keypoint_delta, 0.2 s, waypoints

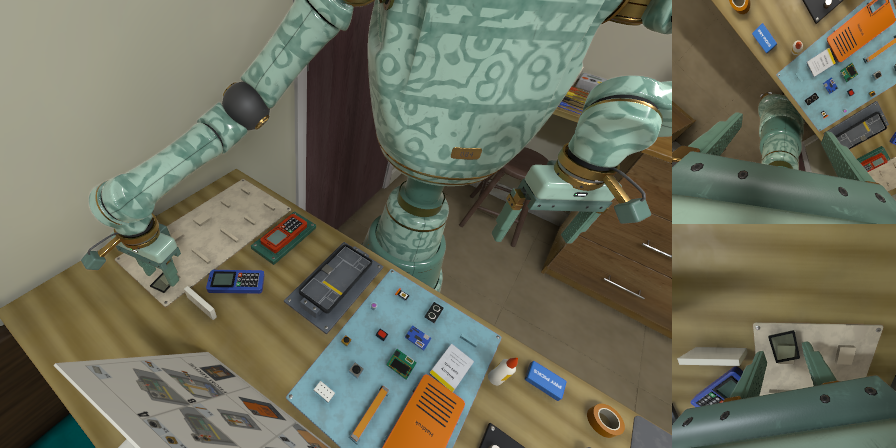R -320 623 422, 1 100 0, -92 1 39, 50. L 352 397 377, 0 100 0, -100 0 -3, 110. Base. Camera 1483, 5 72 69, 100 -7 0

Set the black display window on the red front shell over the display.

R500502500500499500500499500 L500500500
